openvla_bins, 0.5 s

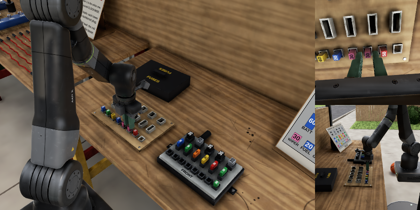R -109 72 1073, 1 76 64, 71 45 -54, 20. Base. Camera 795, -1 -77 -64

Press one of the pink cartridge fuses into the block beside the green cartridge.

128 133 133 128 128 128 0 128 128 128
